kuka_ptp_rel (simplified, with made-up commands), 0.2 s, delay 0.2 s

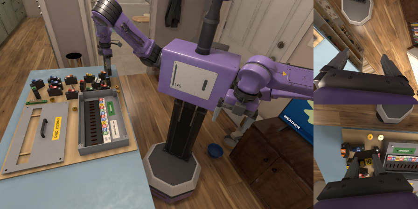R joints 140 18 -99 129 72 -65 -90, 37 -570 1007, 0 -1 -100, 53 85 -1, 39. L joints 148 65 67 137 -14 -116 108, 301 197 1135, 0 0 -100, 0 100 0, 94. Torso joints 766. Base. Camera 806 108 1562, -70 -28 -66, -44 89 9

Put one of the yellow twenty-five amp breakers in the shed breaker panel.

R: PTP_REL {A1 -0.27, A2 -9.26, A3 8.43, A4 2.09, A5 0.69, A6 -0.06, A7 -0.92}
R: GRIP(0.8)
L: PTP_REL {A1 -0.12, A2 -0.03, A3 -0.03, A4 -0.01, A5 -0.16, A6 0.10, A7 -0.06}
